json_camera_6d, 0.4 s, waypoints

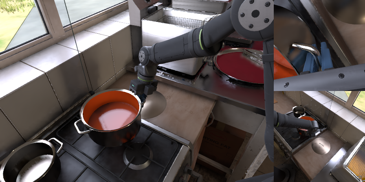R 12 61 791, -17 86 48, 80 -16 58, 10. Camera 659, -6 -77 -64
{"arm": {"position": [0.012, 0.061, 0.791], "rotation": [-0.575, -0.486, 0.658, 0.800, -0.164, 0.578], "gripper": 0.010}}

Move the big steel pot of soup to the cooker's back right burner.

{"arm": {"position": [-0.048, 0.052, 0.798], "rotation": [-0.413, -0.544, 0.731, 0.875, -0.013, 0.485], "gripper": 0.000}}
